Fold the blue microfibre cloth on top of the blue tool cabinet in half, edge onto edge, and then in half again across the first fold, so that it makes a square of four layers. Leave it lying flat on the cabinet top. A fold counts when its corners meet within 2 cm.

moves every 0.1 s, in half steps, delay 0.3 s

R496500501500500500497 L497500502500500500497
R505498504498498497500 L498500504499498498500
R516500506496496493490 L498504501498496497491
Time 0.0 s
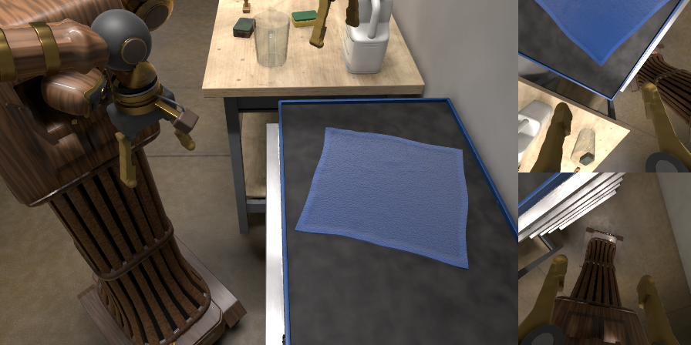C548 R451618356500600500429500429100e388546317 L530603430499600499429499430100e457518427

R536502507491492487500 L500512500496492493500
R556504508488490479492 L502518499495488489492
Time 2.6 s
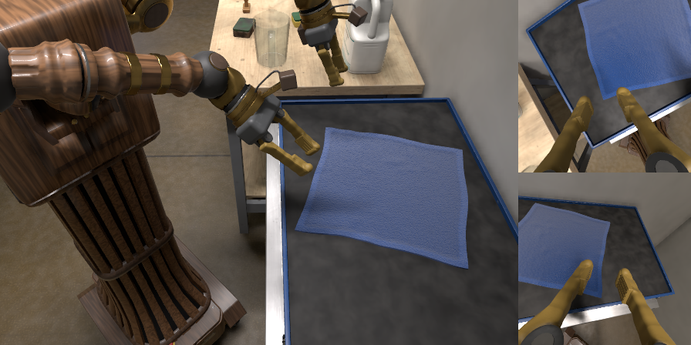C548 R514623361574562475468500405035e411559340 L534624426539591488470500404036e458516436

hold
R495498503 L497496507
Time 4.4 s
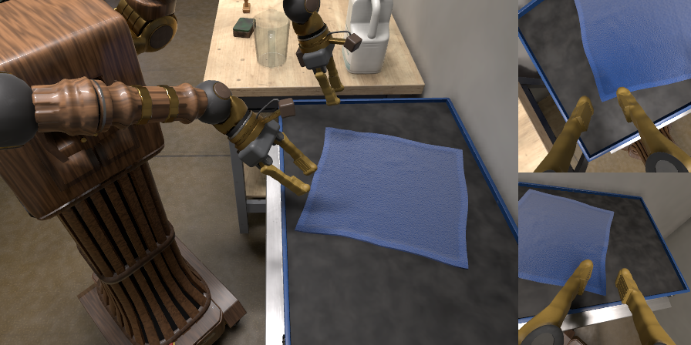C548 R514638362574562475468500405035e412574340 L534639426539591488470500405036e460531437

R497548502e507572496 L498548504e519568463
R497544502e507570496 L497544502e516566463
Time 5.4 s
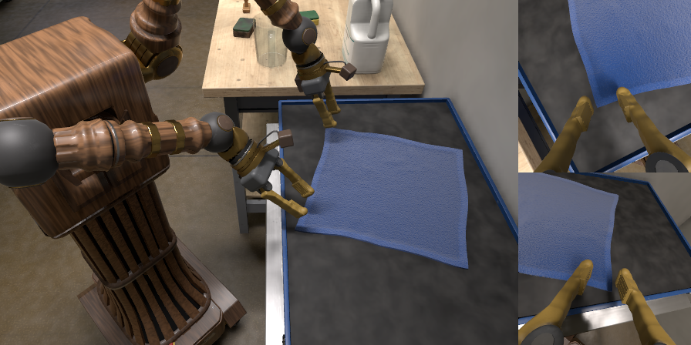C548 R514652361574562475468500405035e411589340 L534653426539591488470500404036e458546435

R479526504499504498500 L497524502500504500500
R474540508498506501500 L494538502500506500500
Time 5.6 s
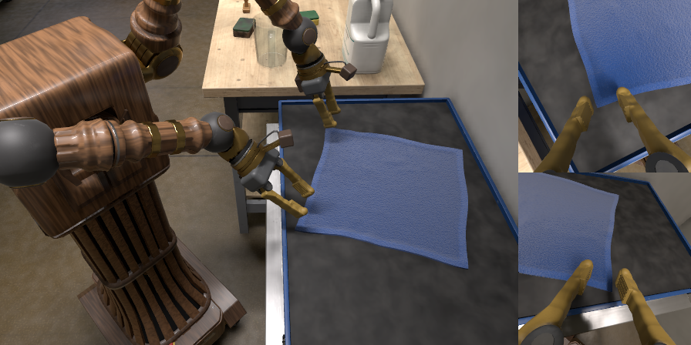C548 R514652361574562475467500405035e411589340 L534653426539591488470500404036e458546435

R477546506498506501500 L495542503
R482542505 L495540503499504498500
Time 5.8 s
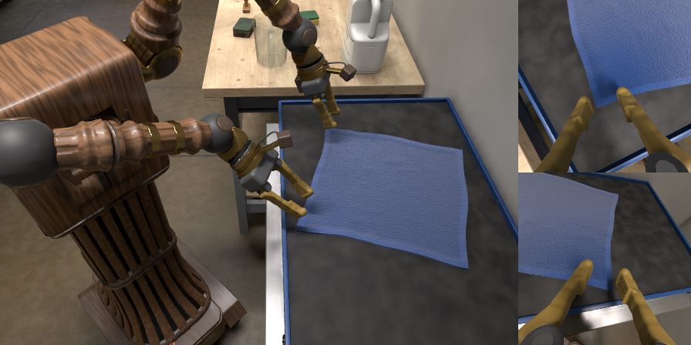C548 R512654362574562474467500406035e411589340 L534655426539591487469500405036e460547437

R487532502 L498532504
R491522501500502500500 L498522504
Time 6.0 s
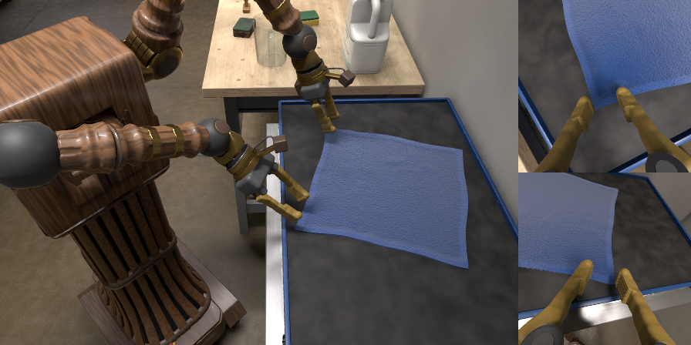C548 R510658362573562472465500406035e412591340 L534659426538591487468500405036e463548440

R494516502 L498514504
hold
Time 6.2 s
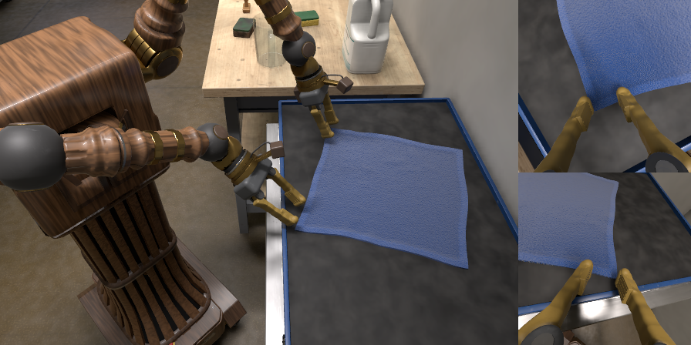C548 R509661362573562472464500407035e413592340 L534663426538591486467500406036e467549444

R495508503
hold
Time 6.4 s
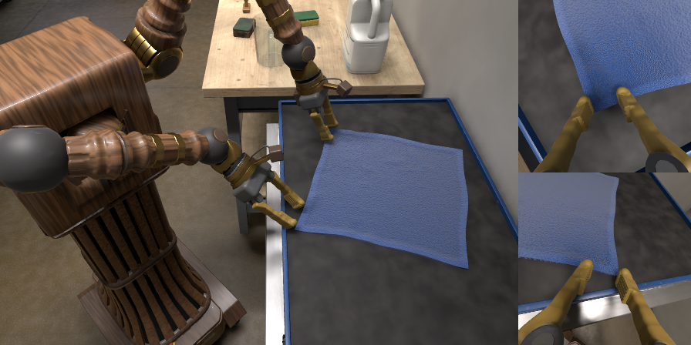C548 R509662362573561471464499407035e413593340 L534664426539591486467500406036e468550446

hold
hold
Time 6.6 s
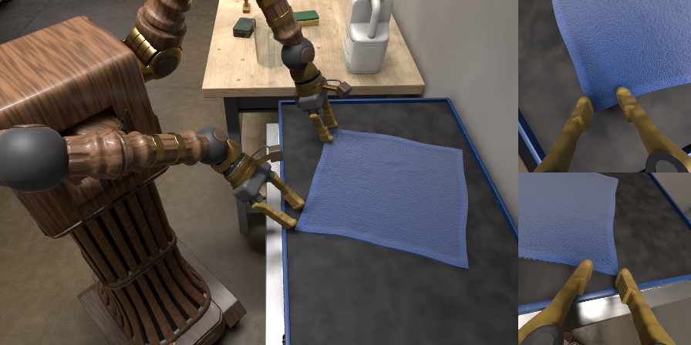C548 R509663362573561471464499407035e413593340 L533664426539591486467500406036e469550446

L498502504
L498506504
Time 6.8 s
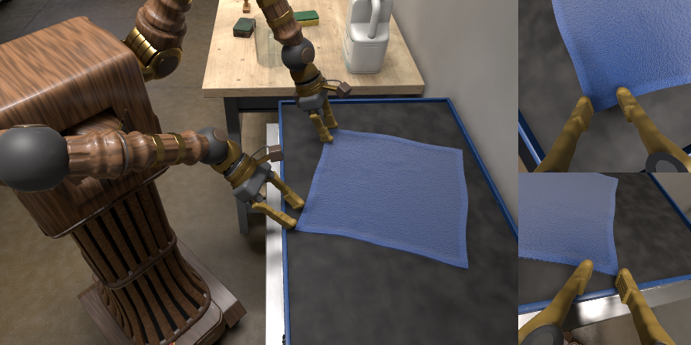C548 R509663362573561471464499407035e413593341 L533664426539591486467500406036e469550446

hold
hold
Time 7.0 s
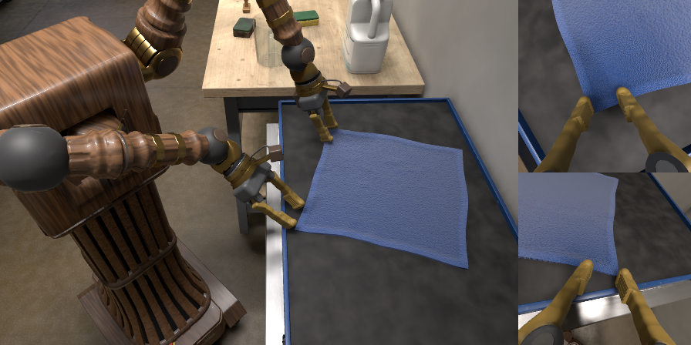C548 R509663362573561471464499407034e413593341 L533664426539591486467500406036e469550446

hold
hold
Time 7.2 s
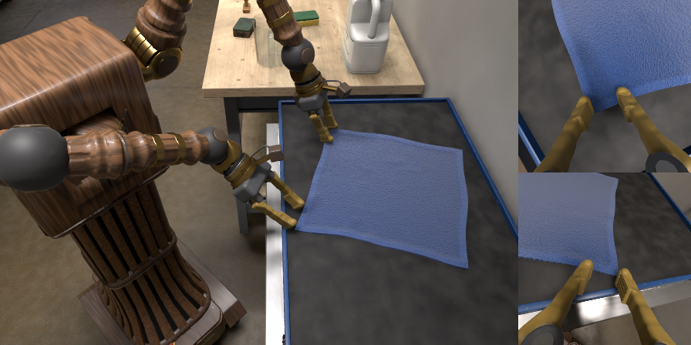C548 R509663362573561471464499407034e413593341 L533665426539591486467500406036e469550446

R495506503
R495504503503500501497 L498504504501500502494
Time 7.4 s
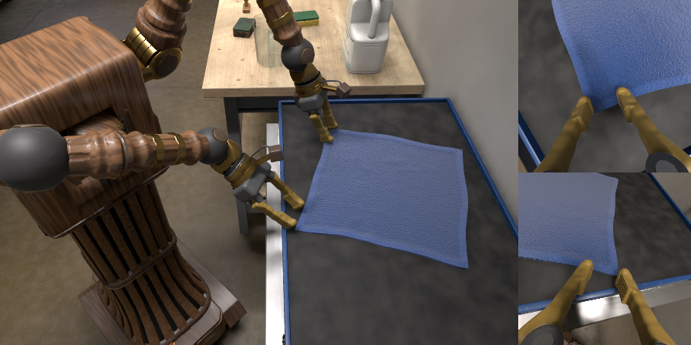C548 R509663362573561471464499407034e413593341 L533665426539591486467500406036e469550447

R496504505
R496504505503500501489 L498502501500500500490
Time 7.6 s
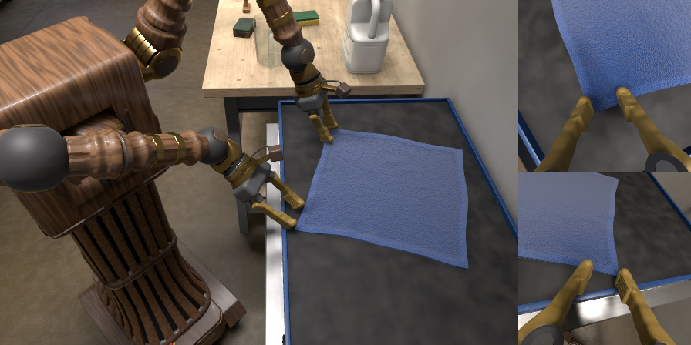C548 R509663362573561471464499407034e413593341 L533665426539591486467500406036e469550447

R498502511 L497502499500500500490
R499500513501500502491 L497502499500500500490
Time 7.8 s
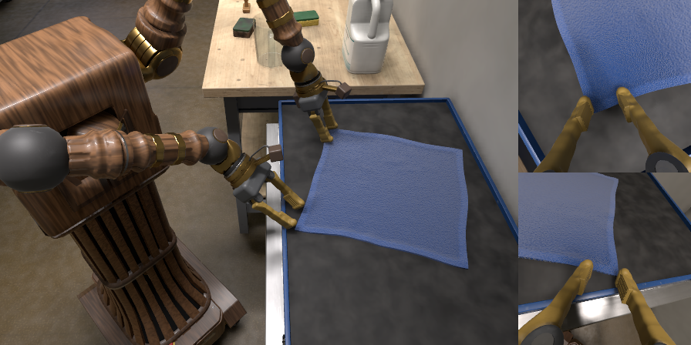C548 R509663362573561471464499407032e413593340 L533665426538591486466500406031e469550446

R499500513 L496502498
R500498507500500500493 L496502498500500500492
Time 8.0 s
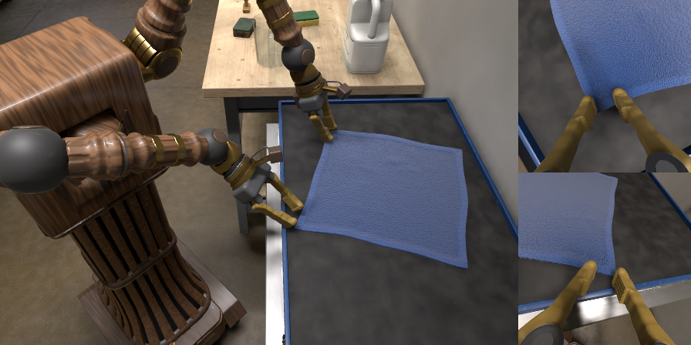C548 R509663362573562471464499407024e413593340 L533665425538591486466500406021e469550446

R498498508 L496502498
R499498510500500500491 L494502499
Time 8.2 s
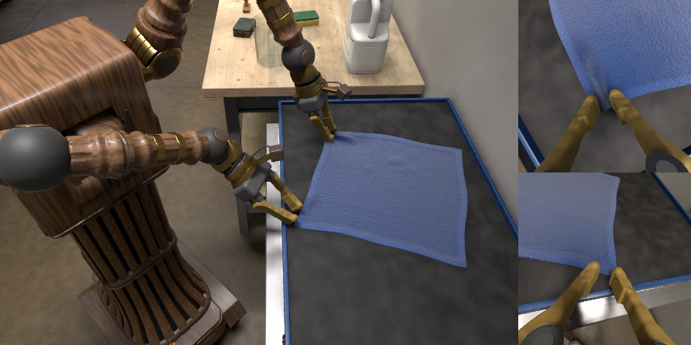C548 R509663363573562471464499407016e413593341 L533665425538591486466500406016e469550445

R499498510 L493502497500498500495
R501500509 L495504496
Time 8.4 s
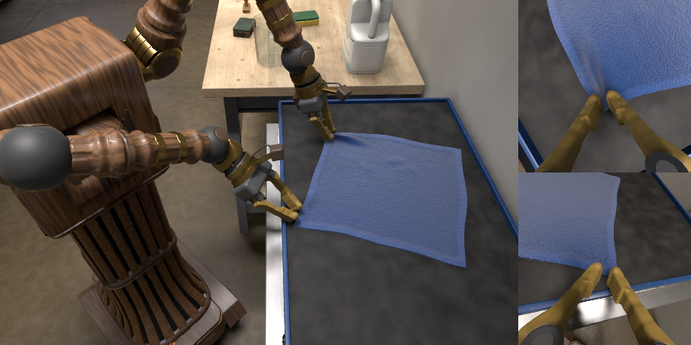C548 R510663364573562471464499407009e414593342 L533665424538591486466500406007e469551445

R500502507 L496502498
R498504508 L496502498
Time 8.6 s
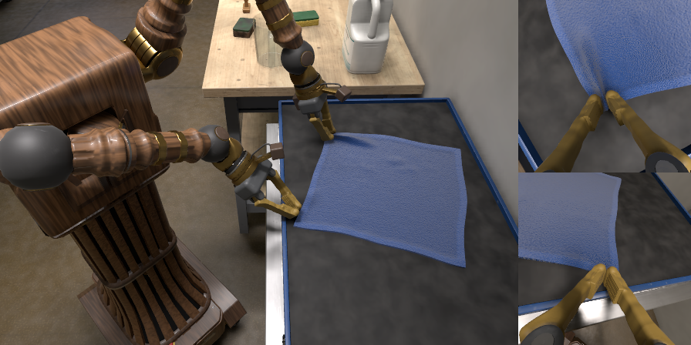C548 R510663364573562471464499407000e414593342 L533665424538591486466500406004e469550444

hold
hold
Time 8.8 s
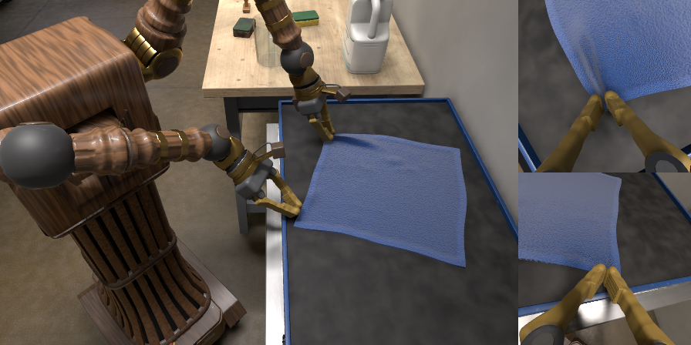C548 R510663365573562471464499407000e414594343 L533665423538591486467500406004e469550443

hold
hold
